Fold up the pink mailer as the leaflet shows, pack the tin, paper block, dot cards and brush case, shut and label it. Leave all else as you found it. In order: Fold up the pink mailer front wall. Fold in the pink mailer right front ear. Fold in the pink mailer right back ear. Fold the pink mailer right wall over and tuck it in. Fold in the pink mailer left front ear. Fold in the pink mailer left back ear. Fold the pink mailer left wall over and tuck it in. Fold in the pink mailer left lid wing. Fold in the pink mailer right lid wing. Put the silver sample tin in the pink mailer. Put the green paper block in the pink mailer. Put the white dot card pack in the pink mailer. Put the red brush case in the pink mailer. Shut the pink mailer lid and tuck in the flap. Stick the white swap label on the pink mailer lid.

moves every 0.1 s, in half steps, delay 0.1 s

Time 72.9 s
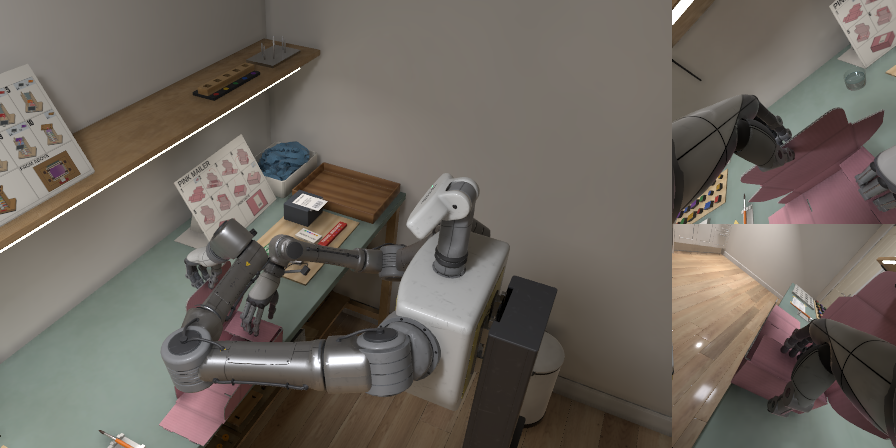C536 R455822572492599486451484414076t511505634i525595635m506599635r489598631e554789605 L421771557498600501587502451001t517460634i526443635m507444636r489445631e436733456

R496498488504500498500t501505500i500494500m501495500r500495500 L511498492t500502500i500497500m500497500r500497500
R498516492505500497500t501505500i500494500m500495500r500495500 L511498494t499507500i500491500m500490500r500491500
R500534496505500497500t501505500i500495500m500495500r500495500 L511498494t498509500i499489499m500488499r500491500
R503540501507500496500t501505500i500495500m500495500r500495500 Lt498510500i499489500m500488500r500491500
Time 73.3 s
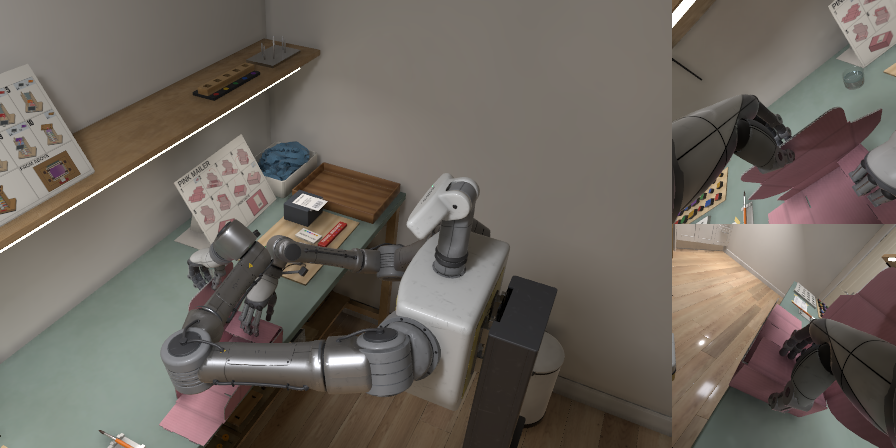C536 R454823570493599489451487414063t512511634i525588635m507593635r489592631e553789604 L423771556498600501587502451008t516463634i526439635m507439636r489441631e436733455

R505534504511500494500t501504500i500495500m500495500r500495500 Lt498510500i499490500m500490500r500489500
R504524507512500493500t501504500i500501500m500495500r500495500 Lt499506500r500490501
R504518507514500493500t501504500m500495500r500495500 Lt500502500
R504514507514500493500m500499500r500495500
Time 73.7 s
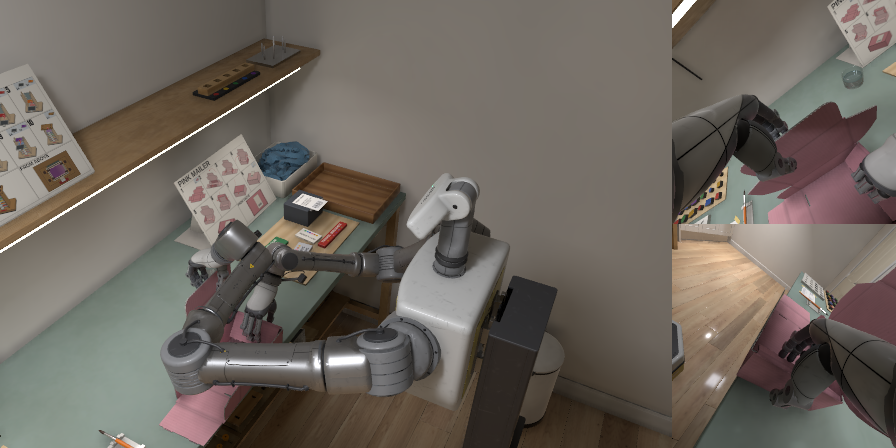C536 R454830571497600494451494413053t513517634i525584635m507587635r489585631e552790603 L424771556498600501587502451033t514475634i525425635m507425635r489427631e436733455

R505512506512500493500t501503500m500501500r499500500 Lr500499500
R505510506509500495500t500503500r500501500
R504508507507500496500t500503500
R502504504t500503500
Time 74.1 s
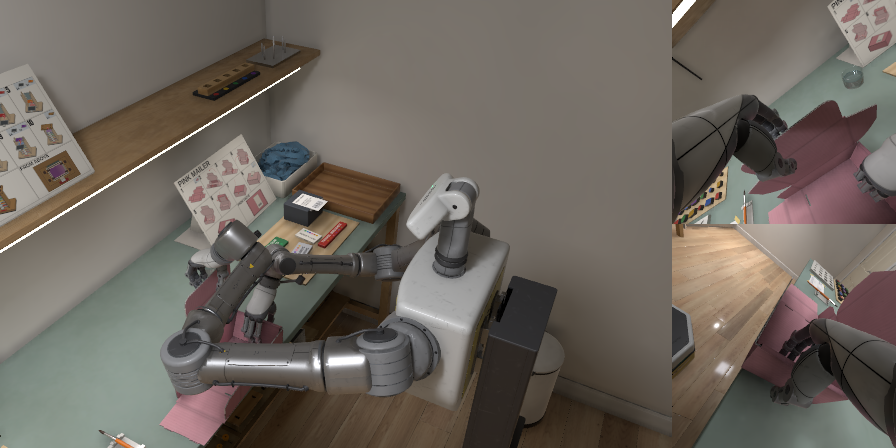C536 R455832573502600503451503413049t514521634i525586635m507586635r488584631e550789603 L424771556498600501587502451034t514475634i525424635m507425635r489424632e436733455

R501502497t500505500i500496500m500498500r500499500
R500500496t500505499
R500500496t500505499i500496500m500497500
Rt500507499i499496500m500497500r500499500
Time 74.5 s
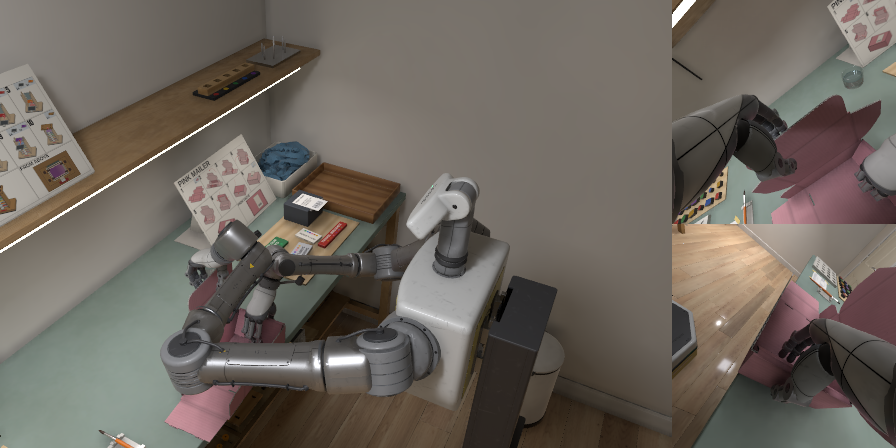C536 R455833574502600504451505413046t514523634i525584635m507585635r489584631e550789603 L424771556498600501587502451034t514474634i525424635m507425635r489424632e436733455

Rt500508499i499496500r500498500
R501498497t500510499i500495500m500497500
Rt500510498i500495499m500496499r500498500
Rt500511498i500494499m500495499r500498500
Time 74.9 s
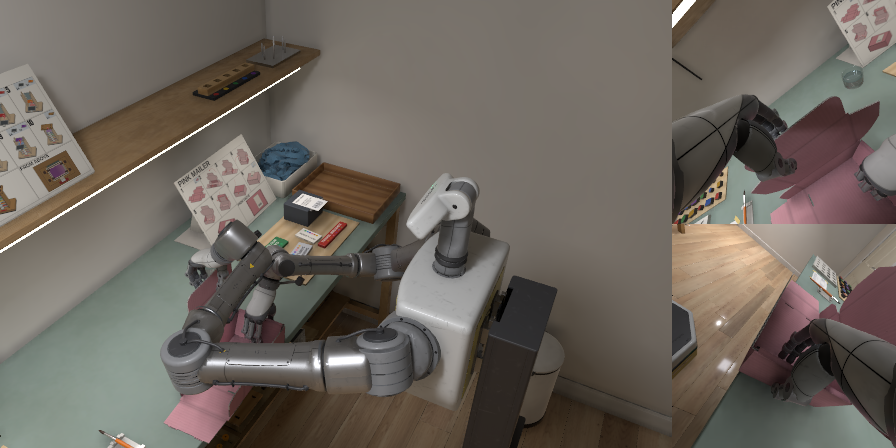C536 R455833573502600504451505413040t515526633i525581635m507583635r489582631e550789603 L424771556498600501587502451034t514474634i525424635m507425635r489424632e436733455

Rt500510498i499493499m500494499r500498500
Rt499510498i499493499r500498500
Rt499510498i500492499m500495500r500497500
Rt499510497i500492498m500495499
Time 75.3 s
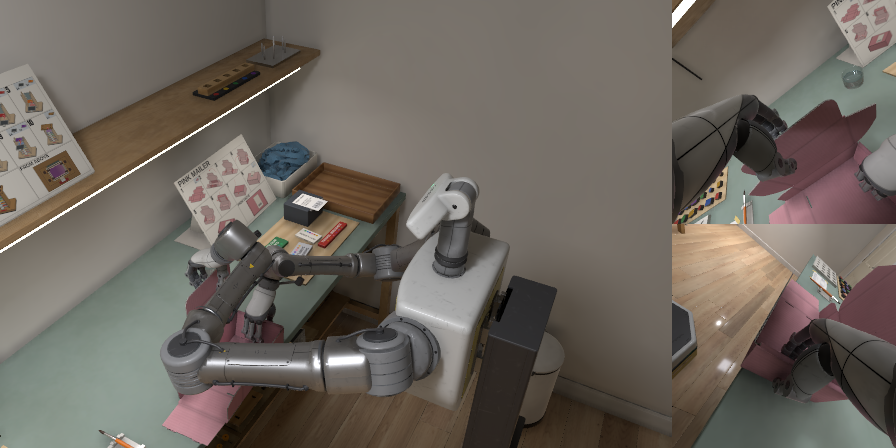C536 R455834573502600504451505413028t516533633i524576635m507578634r489580631e550789603 L424771556498600501587502451034t514474634i525424635m507425635r489424632e436733455

Rt499511497i500492498m500494499r500497499
Rt498512497i499491499m500494499r500497499
Rt498513496i499491498 L503498496
Rt498515496i499490498m499494499
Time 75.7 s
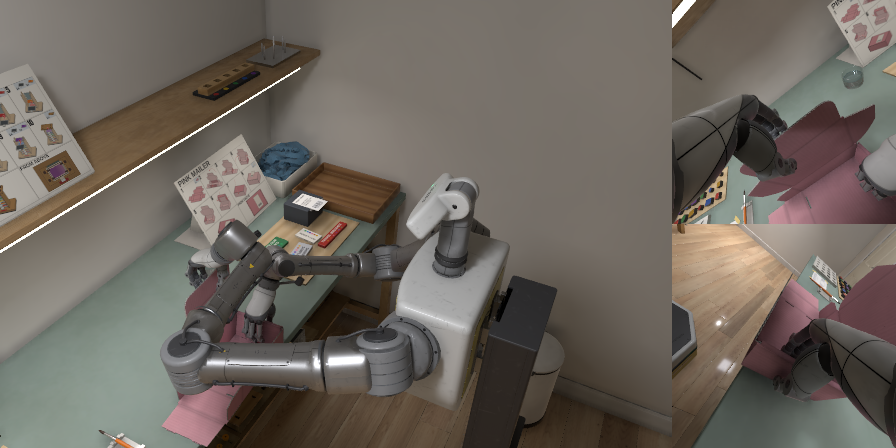C536 R455833573502600504451505413022t516536632i525573634m507575635r489576631e550789603 L424771556498600501587502451034t514474634i525424635m507425635r489424632e436733455

Rt499517494i499489497m499493498r500498500
Rt498518494i499489497
Rt498519493i499488497m500492498
Rt498520493i499487497r500498500
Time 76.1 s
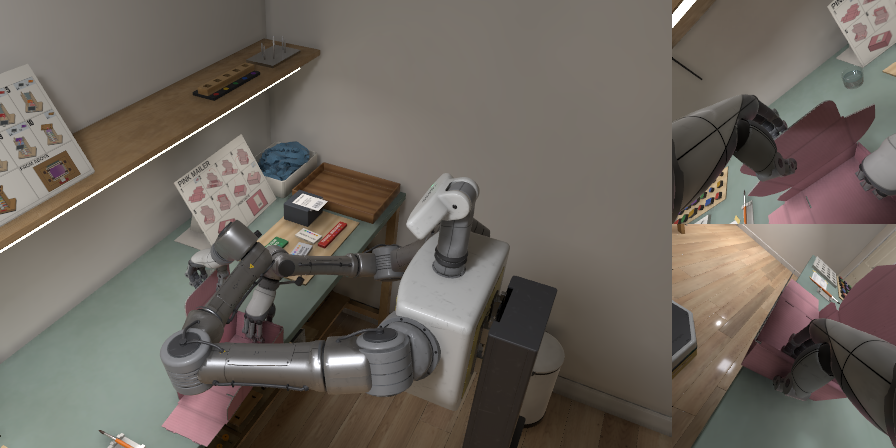C536 R455833573502600504451505413021t516536633i525572635m506574635r489575631e550789603 L424771556498600501587502451034t514474634i525424635m507425635r489424632e436733454

Rt498521492i499487496m500492497r500497500
Rt498523491i499486496m500491497 Li499501500
Rt498524491r500497499
Rt498524491i498486496r500497499
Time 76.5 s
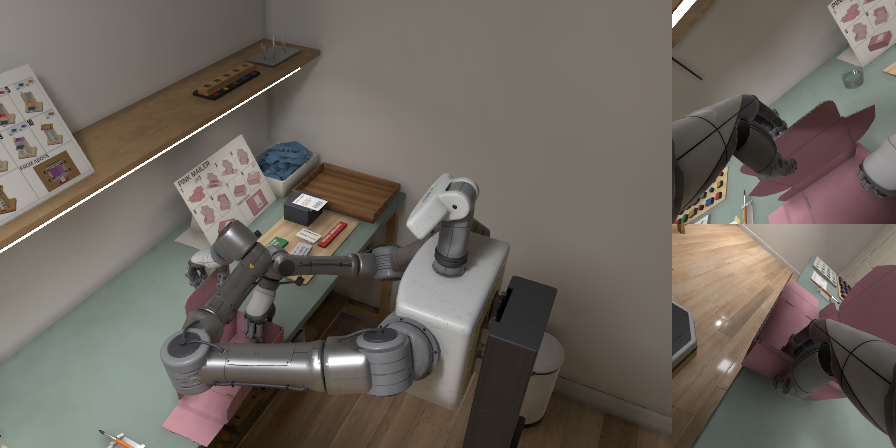C536 R455833573502600504451505413019t516537633i525571635m507573635r489574631e550789603 L424771556498600501587502451034t514474634i525424635m507425635r489424632e436733454

Rt498524490i498486495m499491497r500497499 Li500501500
Rt497524490i498485495m499491497r500497500
Rt497523490i498485495m500491497r500497500
Rt496519491i499486495m500493498
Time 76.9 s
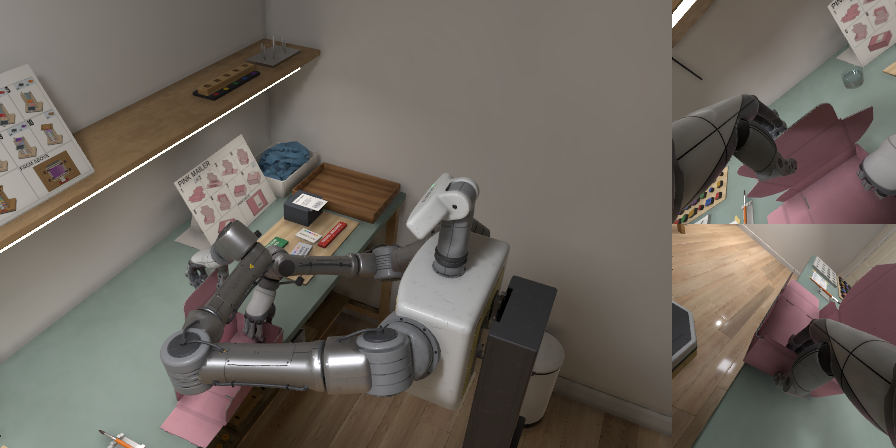C536 R455834573502600504451505413005t518546630i524566633m506568633r489571630e550789603 L424771556498600501587502451034t514474634i524425635m507425635r489424632e436733454

Rt496520491i499485495m500492498r500497500
Rt495521490
Rt495522490i498485495m500492497r500497499
Rt497511495i499493497m500496498r500499500
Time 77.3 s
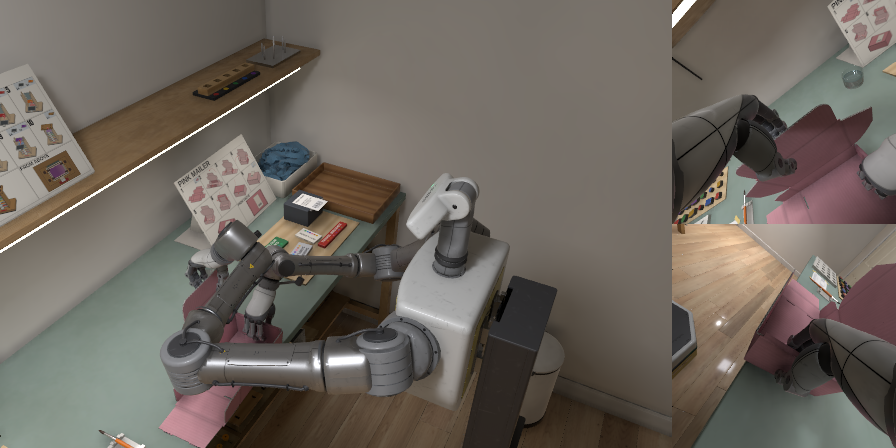C536 R455833573502600504451505413004t518545631i525565634m507567634r489569631e550789603 L424771556498600501587502451034t514474634i524425635m507425635r489424632e436733454

Rt500501500i500501500m500501500r500501500
Rt500500499
Rt500500499i500501500m500501500r500502500
Rt500500499m500501500
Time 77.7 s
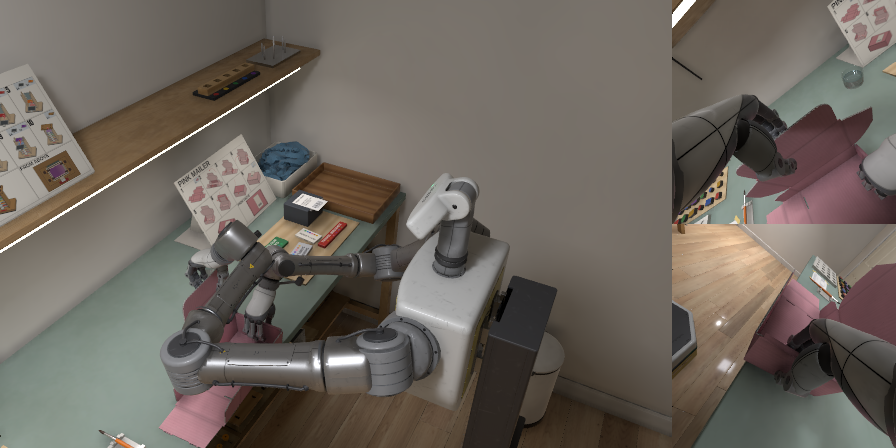C536 R455833573502600504451505413007t518544631i525566634m507568634r489570631e550789603 L424771556498600501587502451034t514474634i524425635m507425635r489424632e436733454

Rt500499500i500501500m500501500r500502500
Rt499495501i500505500m500505500r500505500
Rt498486502i499510500m500507500r500506500
Rt497486503i499508501m500506501
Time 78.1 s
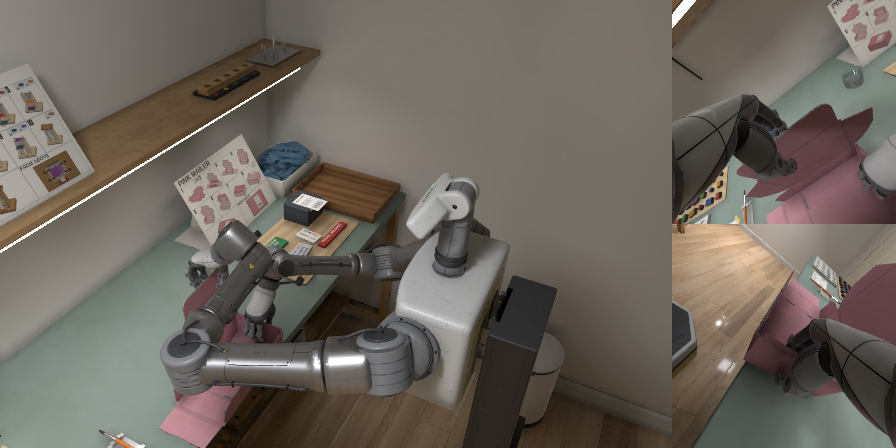C536 R455833573502600504451505413012t517542631i526569634m507570634r489572631e550789603 L424771556498600501587502451034t514474634i524425635m507425635r489424632e436733454

Rt498490502i500504501m500502501r500501500
Rt499495501i500500501
Ri500499500
Ri500499500
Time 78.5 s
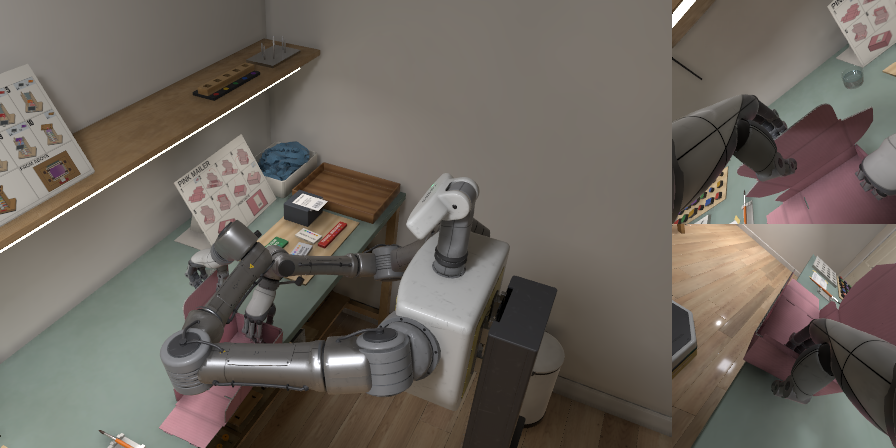C536 R455833573502600504451505413032t515528634i525576635m507576635r489576631e550789603 L424771556498600501587502451034t514474634i524425635m507425635r489424632e436733454

R502496499t500499500
hold
hold
hold
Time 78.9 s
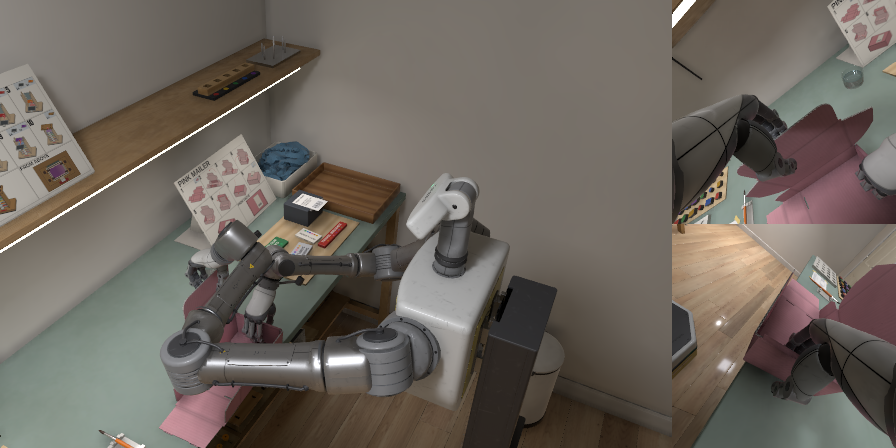C536 R455833573502600504451505413033t515526634i525576635m507575635r489576631e550789603 L424771556498600501587502451034t514474634i524425635m507425635r489424632e436733454

hold
R493466508488498507500 L487484489
R487438518478498514500e497490511 L474472476
R489432517480498513500 L463476456504500500500
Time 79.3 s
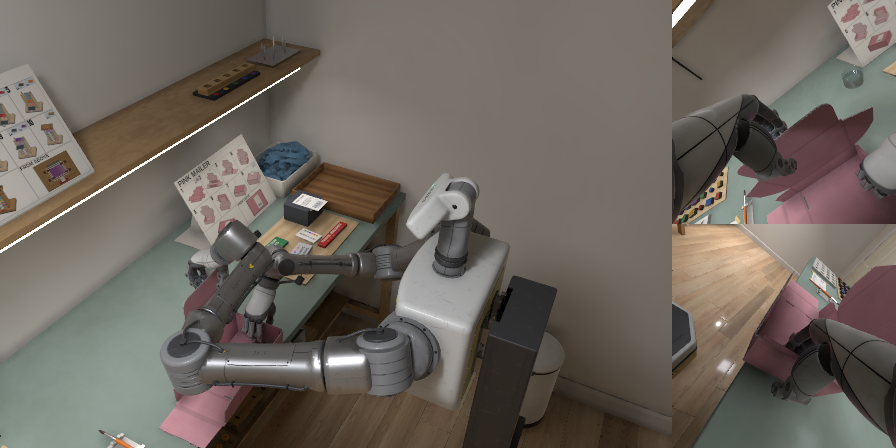C536 R454831574501600501451502413033t515526634i525575635m507575635r489576631e550788604 L423770555498600500587502451034t514474634i524425635m507425635r489424632e435733454

R497448506488498507500 L459488440506498499500e494496433
R500458500495500503500 L455496420508496498500e497502413
R502466499 L454498409508496498500e502502404
R503474501 L459500402509496500500e508502394
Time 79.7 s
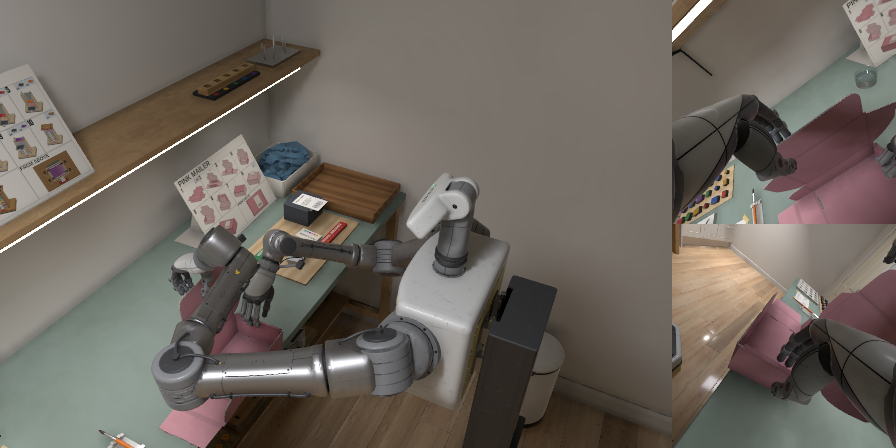C536 R452820576495599491453490413033t515526634i525575635m507575635r489576631e550786606 L415767544499600504588503452034t514474634i524425635m507425635r489424632e434731440

R503480501 L467500400509496500500
R504490503 L478508398511500499500
R505494506 L487518398514506497500
R507498510 L499538403516510496500
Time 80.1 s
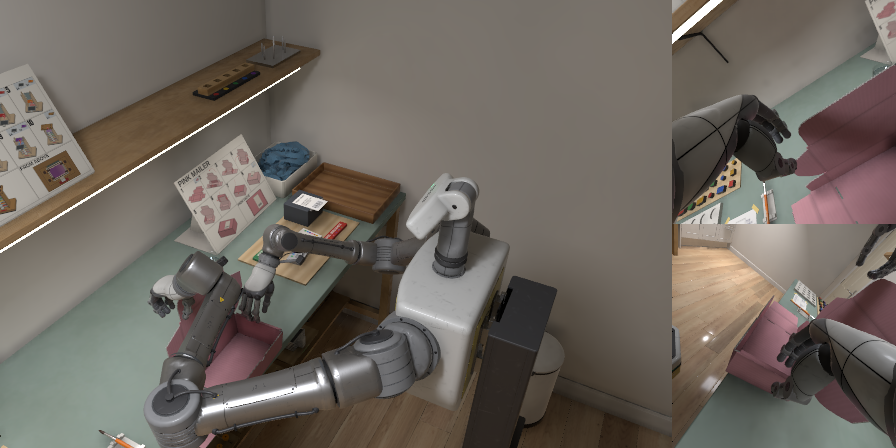C536 R453816576495599491452490413033t515526634i525575635m507575635r489576631e550785607 L408768524499599511589506454033t514474634i524425635m507425635r489424632e438732417

R507498510 L506554413516512496500
R507500510 L516568428518512495500
R506502508 L524572442518514495500
R505508504 L538574460518514495500e548536436
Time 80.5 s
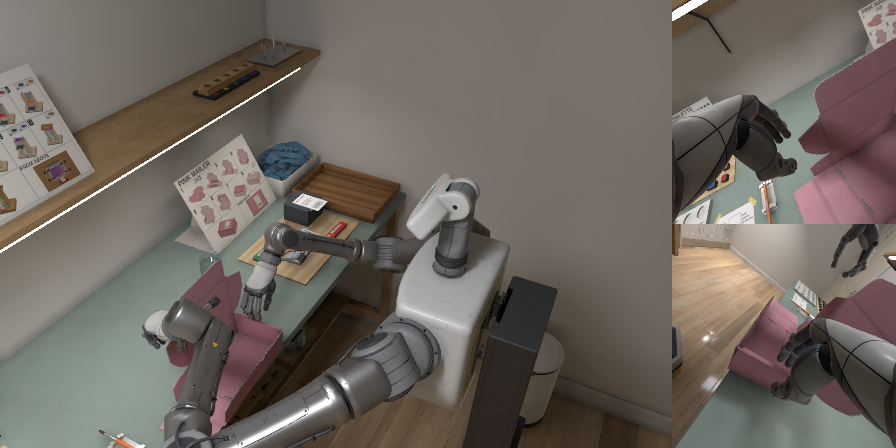C536 R453816578495599491452490413033t515526634i525575635m507575635r489576631e551785608 L409778506503597523585510448033t514474634i524425635m507425635r489424632e448736394

R504516503 L550572471520514496500e546536446
R503526501 L566572479520514496500e548548454
R502528499 L570566483519514497500
R503522501 L549542490512510496500
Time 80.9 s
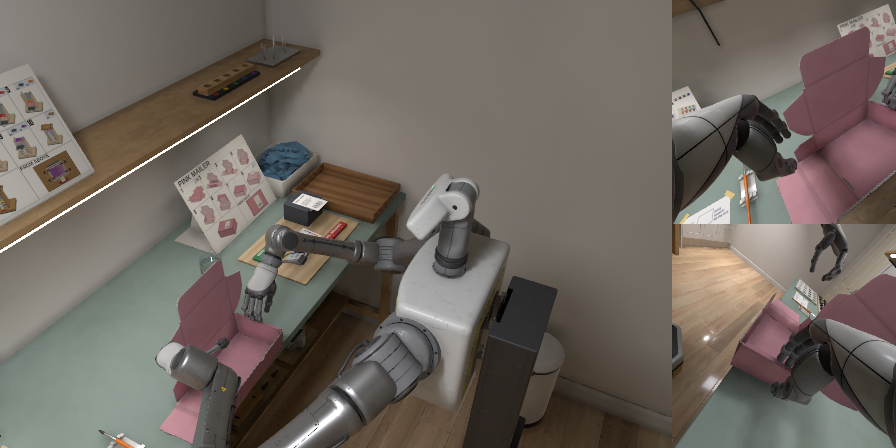C536 R454819579495599491452489413033t515526634i525575635m507575634r489576631e551785608 L418793500508593535579515441033t514474634i524425635m507425635r489424632e459744381

hold
Rm500503503
R504518503i500502501 L498500505
hold
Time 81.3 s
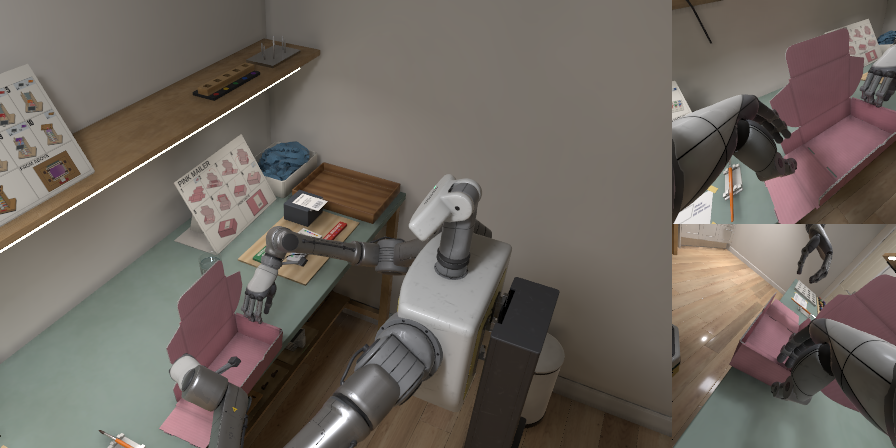C536 R453819578493599490453488413032t515526634i525574635m507574633r489576631e551786607 L425798499511591540577517439033t514474634i524425635m507425635r489424632e463748378

Rm499504504
Ri500503501 L499498503
Rm499505504 L498498505
Rm499505505
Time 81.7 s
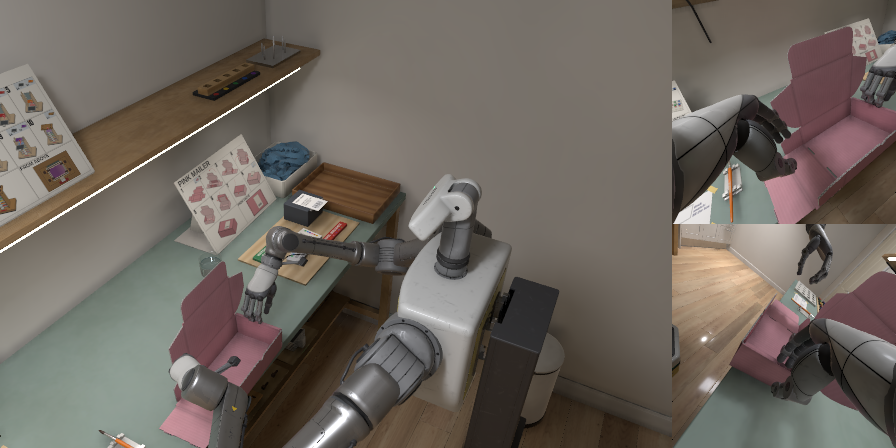C536 R454819578493599490453488413032t515526634i525574635m506574634r489576631e551786607 L424798499511591540577517439033t514474634i524425635m507425635r489424632e463748378

Rm500506505
hold
Ri500499500m500508505
R504502503t499496500i500502499m499512505r500504501 L504500507t499504500i500496500m500496500r500496500
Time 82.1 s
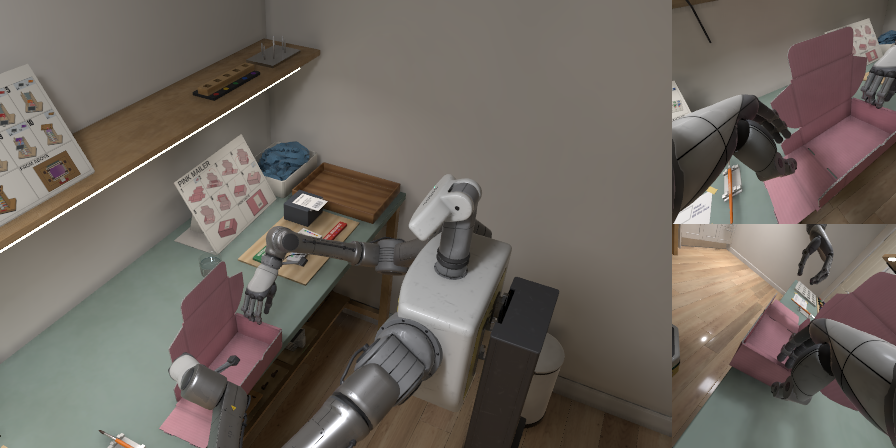C536 R454819578493599490453488413033t515526634i525577636m506573634r489576631e551786607 L424798499511591540577517439033t514474634i524425635m507425635r489424632e462749379

R506474503t499493500i500506499m499518505r500507501 L508502519502502499500t499507500i500492500m500492500r500492500
R501462481504498495500t498490500i500509500m499522503r500510500 L511506526504502498500t498510500i500489500m500490500r500490500
R492472446508494494500t498489500i500510500m500513499r500510500 L518508525504502498500t498510500i500489500m500489500r500489500
R484492418511492494500t498489500i500511500m501505497r500511500 L522510516504502498500t499508500i500492500
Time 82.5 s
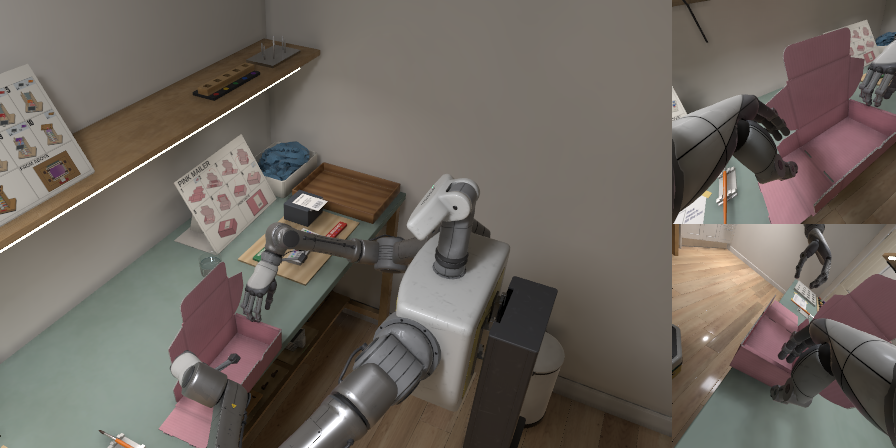C536 R454815578495599491453490412051t513519634i525582635m506590639r489583632e551785609 L425799503512591540577517438048t513481634i524417635m507417635r489417632e462751381

R479502405511492494500t498490500i500511500m501502497r500511500 L524514512504502498500
R481518417507494496500 L531522507503504496500
R486538444505496497500 L542532503499506494500
R492562472 L552546500494506492500
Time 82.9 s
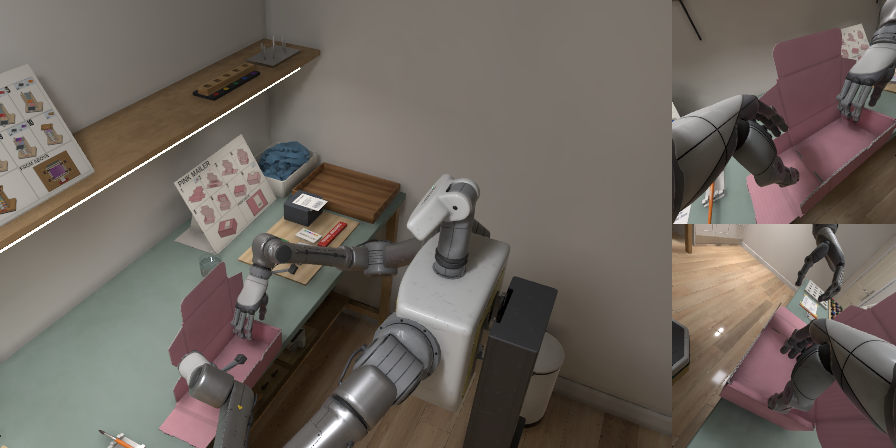C536 R450816561499600498457498410073t511507634i525596635m506596635r489596631e542785602 L429802505515589542576517437063t512489634i524410635m507410635r489409632e463756382

R495580487 L556558500491506491500
R500582496 L545568499494502492500
R503568496 L523572501497494495500
R502546499 L499576503499486498500
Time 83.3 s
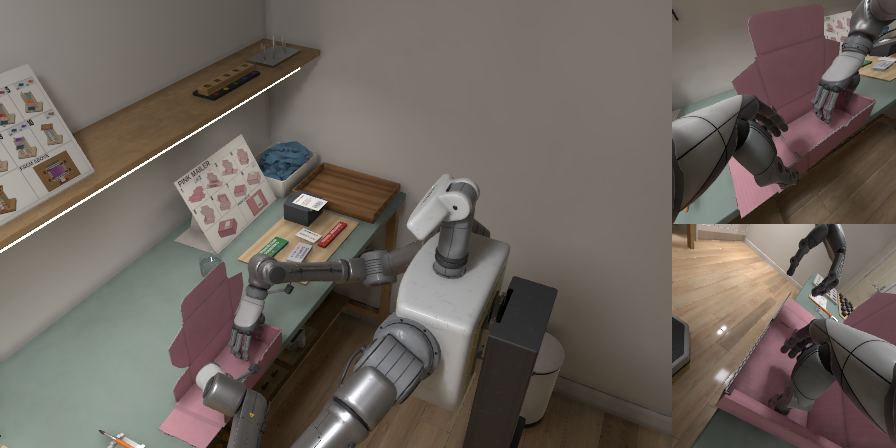C536 R448831556501600499458499409074t511506634i525596635m506597635r489597631e541789597 L440814505521590538574510434063t512489634i524409635m507410635r489409632e466762383

R503530501 L483580507498480501500e532570526
R504518503 L480564506498484501500e525554525
R505514502 L488532504e513530516
L495508503e503510505
